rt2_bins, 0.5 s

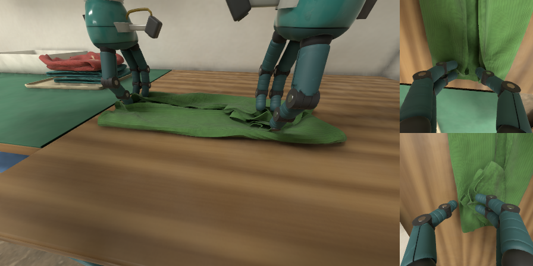R 365 -108 49, 8 -1 -100, 99 -15 8, 33, tips 0 -26 145, 12 24 147, -12 24 147. L 474 146 34, 5 0 -100, -99 14 -5, 33, tips 0 26 145, 12 -24 147, -12 -24 147. Base. Head 0 36. Camera 185 0 136, 81 0 -58, 0 -100 0

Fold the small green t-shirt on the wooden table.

0 126 128 135 128 128 128 190 128 128 128 128 128 128 128 128 128 126 128 136 128 128 128 189 128 128 128 128 128 128 128 128 128 128 128 128 128 128
